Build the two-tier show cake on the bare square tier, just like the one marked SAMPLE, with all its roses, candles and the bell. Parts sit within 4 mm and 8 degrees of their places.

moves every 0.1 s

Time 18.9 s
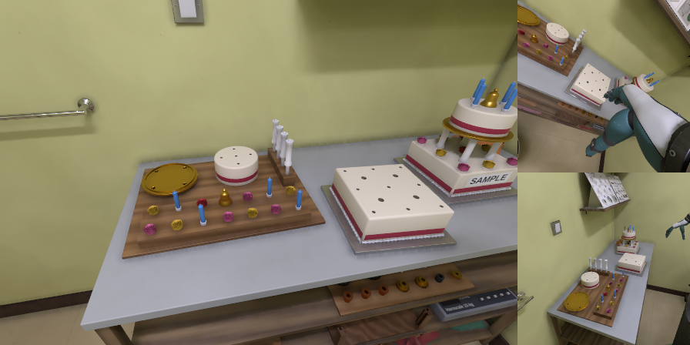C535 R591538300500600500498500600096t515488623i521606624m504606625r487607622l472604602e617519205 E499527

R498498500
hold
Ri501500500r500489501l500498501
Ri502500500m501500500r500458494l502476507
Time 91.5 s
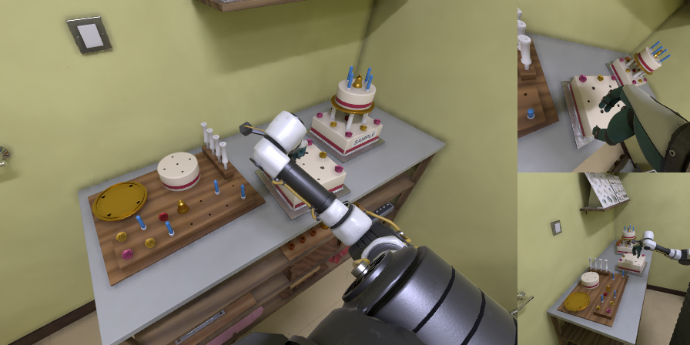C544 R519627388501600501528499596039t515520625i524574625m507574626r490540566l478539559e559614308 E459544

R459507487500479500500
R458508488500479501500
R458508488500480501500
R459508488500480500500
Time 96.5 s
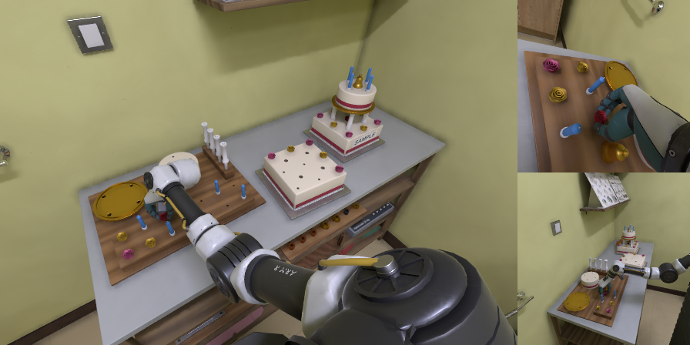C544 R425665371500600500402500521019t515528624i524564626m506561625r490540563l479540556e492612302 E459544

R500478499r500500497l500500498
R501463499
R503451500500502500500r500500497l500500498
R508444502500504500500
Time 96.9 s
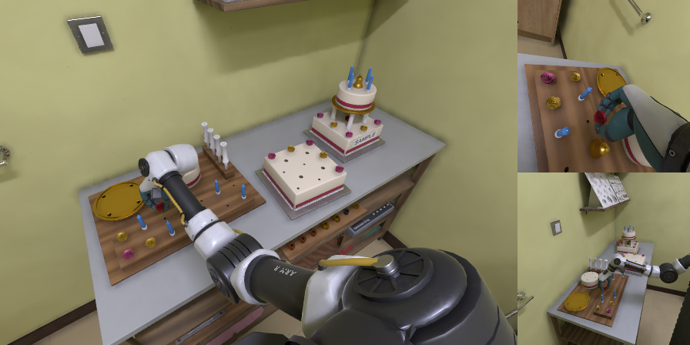C544 R426649371500600500403500523019t515528624i524563626m506561625r490540559l479540554e492612302 E459544

R515443505500506500500r500501497l500501498
R523446509500510500500
R530451512500514500500
R538460515500517499500r499501499l500501499
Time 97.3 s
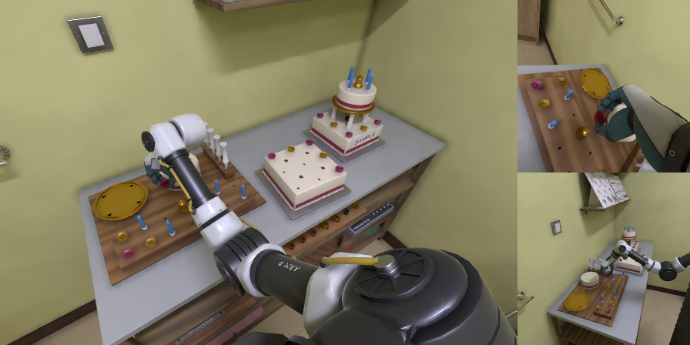C544 R436629375499600501407499538019t515528624i524563626m506561625r490541557l479541552e495612305 E459544

R542468516499518499500
R545475517499520500500
R545482517500520500500r500502499
R546489517500520499500
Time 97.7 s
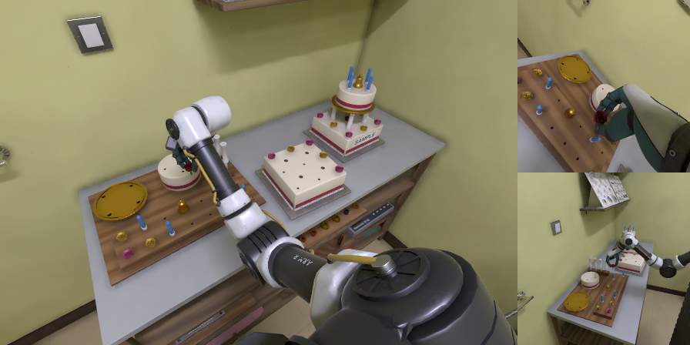C544 R454620383499600500422499562019t515528624i524563626m506561625r490542556l478542551e505614310 E459544

R545492518500520499500
R545496518500520500500
R545498518500520500500
R545501517500520500500
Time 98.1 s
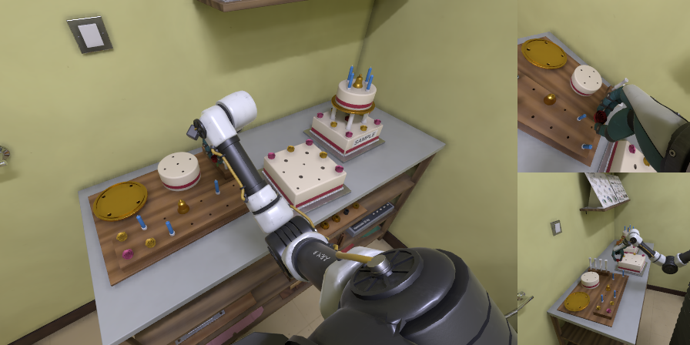C544 R472619391499600500442500582019t515528624i524563626m506561625r490543556l478542551e519615314 E459544

R545502517500520499500
R546504517500520499500
R546505517500520500500
R546507517501521500500
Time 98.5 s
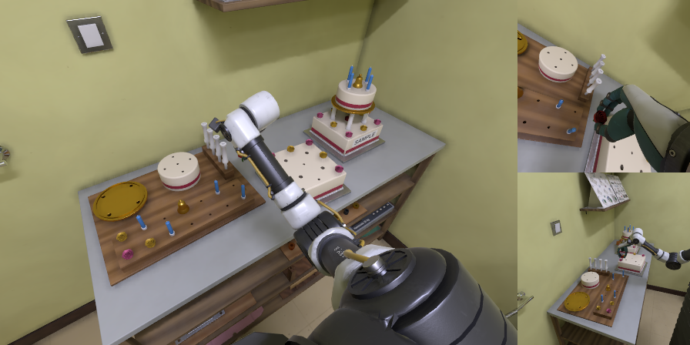C544 R491622398499600500468500595019t515528624i524563626m506561625r490543556l478542551e534614316 E459544

R545509517501520500500
R544510517500520499500
R545511517500520499500
R545512518500520499500
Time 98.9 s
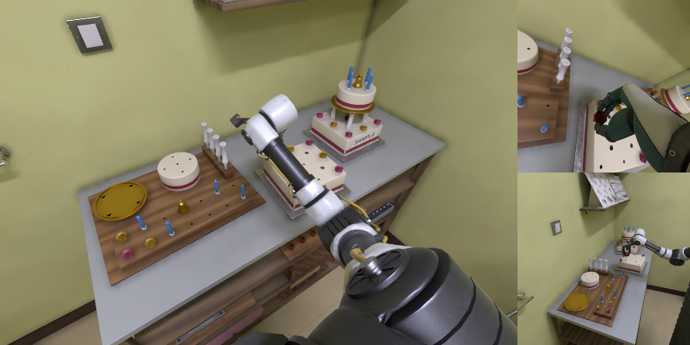C544 R510627406500600500496500600019t515528624i524563626m506561625r490543556l478542551e546611317 E459544

R545514517500520500500
R545515518501521500500
R546516517501521499500
R545517517500520499500t502515496i498492497
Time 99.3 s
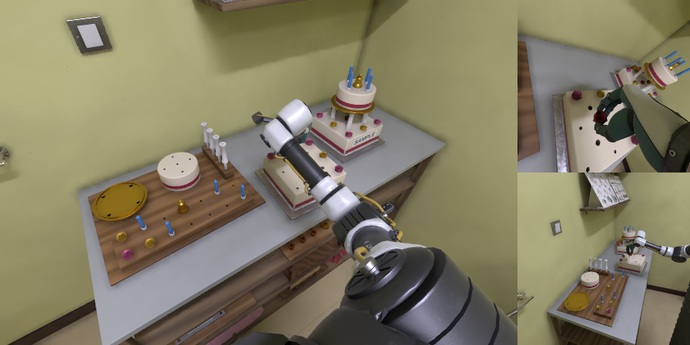C544 R528634413500600500525500597019t515528624i524563626m506561625r490543556l478542551e553608317 E459544

R543518517500519500500
R537517514501517500500
R529515511501513499500
R516509505501507499500
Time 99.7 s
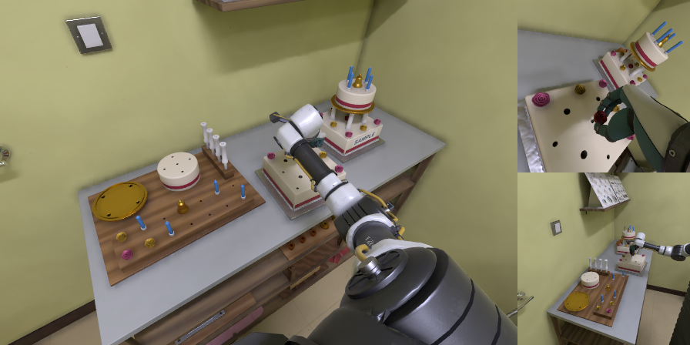C544 R542641419500600500545500589019t515528625i524563625m506561625r490543556l478542551e554606319 E459544

hold
hold
hold
hold
hold
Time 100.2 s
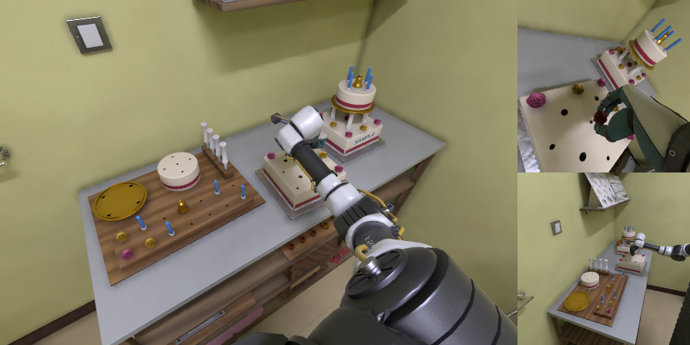C544 R543642419500600500545500589019t515528625i524563625m506561625r490543556l478542551e554606319 E459544

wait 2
R499498497
R499499497
R500501497
R500504498
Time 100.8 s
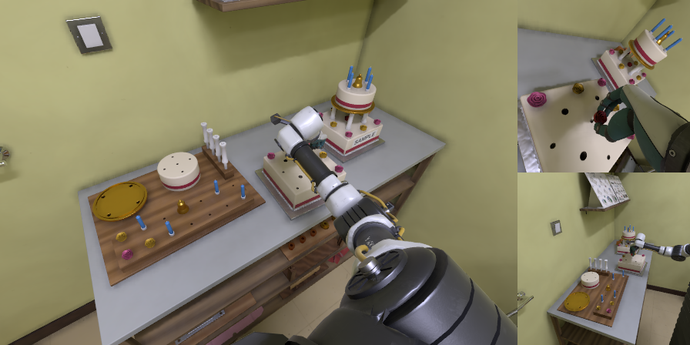C544 R543642419500600501545499589019t515528625i524563625m506561625r490543556l478542551e554607319 E459544

R500505498
R500504499
R500504499
R499504499
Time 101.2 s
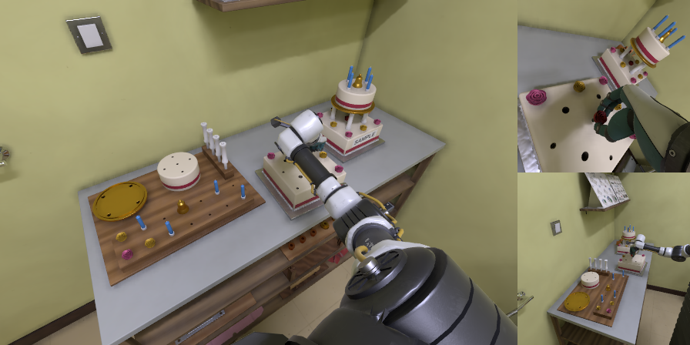C544 R543645419500600500545500589019t515528625i524563625m506561625r490543556l478542551e553607318 E459544

R499504498
R499504498
R500505498
R500504499
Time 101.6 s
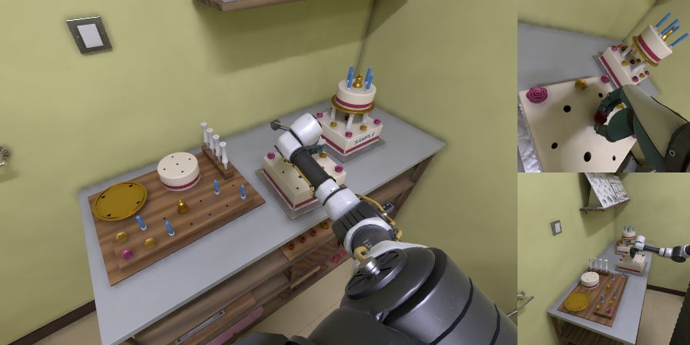C544 R543647419500600500545500589019t515528625i524563625m506561625r490543556l478542551e553608318 E459544

R499504499
R499504499
R500504498t500515496m500494498
R500502498
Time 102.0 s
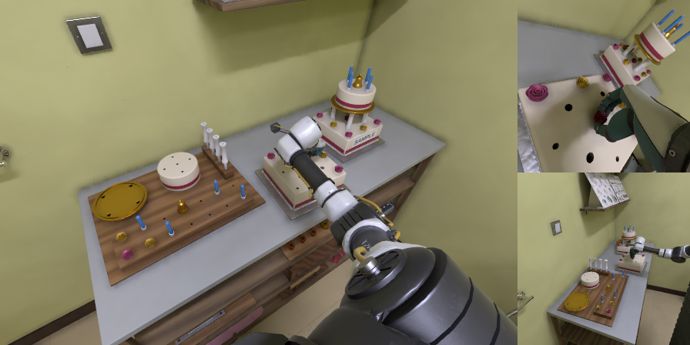C544 R543650419500600500545500589019t515528625i524563625m506561625r490543556l478542551e552609317 E459544

hold
hold
Rt501510498i499494499m500496499
Rt500502500i500499500m500499500
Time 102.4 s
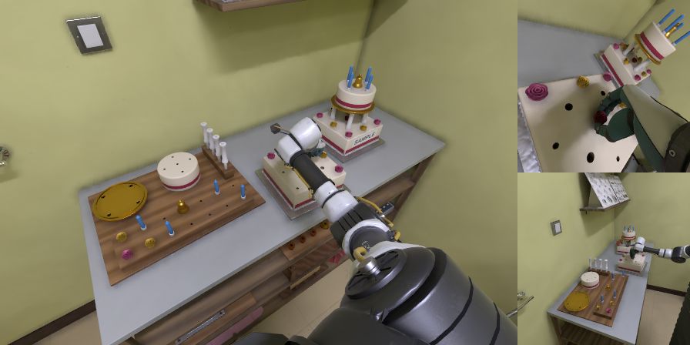C544 R543650419500600500545500589019t515528624i524563625m506561625r490543556l478542551e552609317 E459544

Rt500498500i500501500m500501500
Rt500496500i500503500m500503500
Rt500494500i500506500m500509500r500499501l500500501
Rt500493499i500508499m500510499r500498504
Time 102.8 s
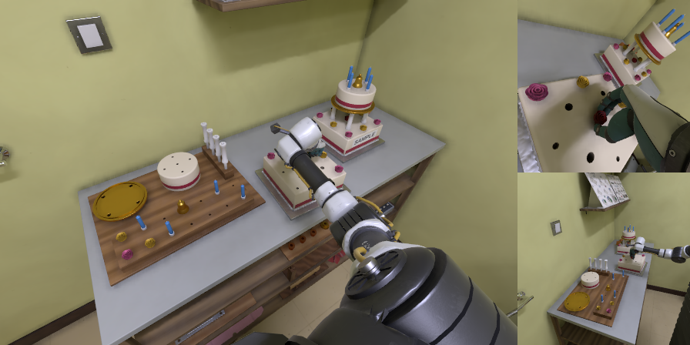C544 R543650419500600500545500589026t515525625i524567626m506565626r490543556l478542551e552609317 E459544

Ri500505500r500499503l501498505
Rt501496500i500502500m500503500r500499506l500499503
R500496499t501499500m500499500l501497504
R500488499t500502500m499500500r500499506l500499505
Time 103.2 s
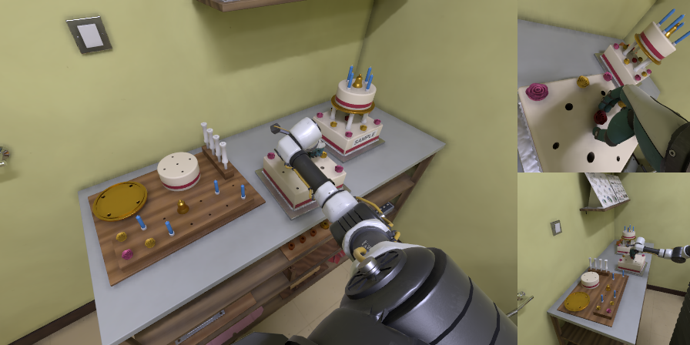C544 R543650419500600500545500589038t515519624i524572625m506573625r490541561l478540555e552609317 E459544

R498476498t500504500i500499500m500500499r500500502l500500502
R494463497500498500500t500502500i499500500m500501500r500500502l500500502
R487457493500495500500t500499500i500502500m500501500r500500501
R476456488500490500500m500501501l501500501
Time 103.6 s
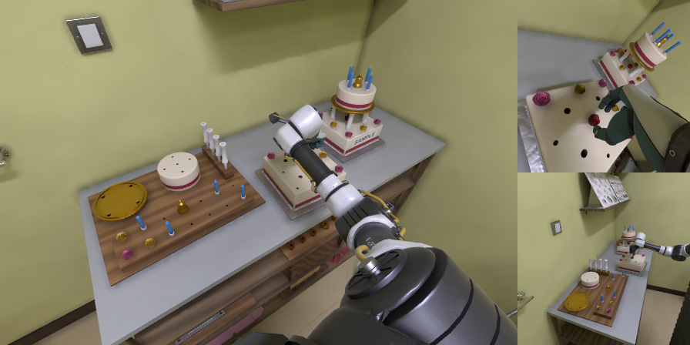C544 R541640418500600501544499590035t515522624i523571625m506573625r490541565l478539559e555606319 E459544

R465463482500486500500
R457471479500483500500m500501500
R452480477499481500500
R451487477499481500500
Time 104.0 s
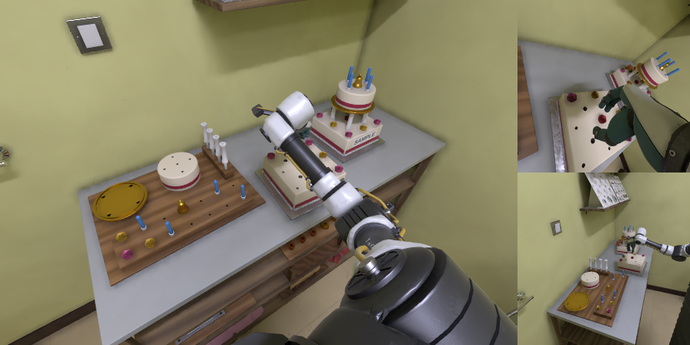C544 R524626410500600501521499598038t515520624i524573625m506574625r490541566l479539559e553607318 E459544

R451491477499480500500
R451494477500480501500
R451497476500480501500
R452500476500481500500
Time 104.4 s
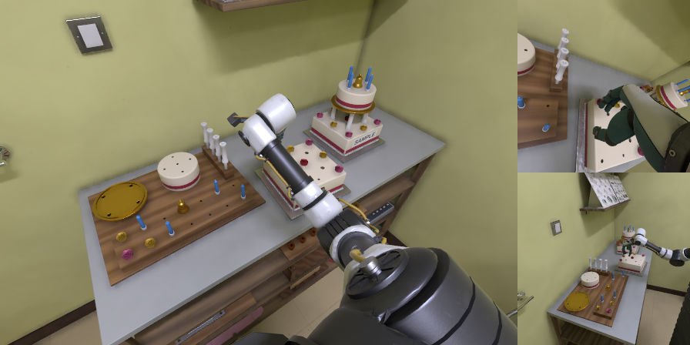C544 R505624401500600501494499600038t515520624i524573625m506574625r490541566l479539559e544613315 E459544

R451503476500481500500
R451505477500481500500
R452508477500481500500
R452511477499480500500
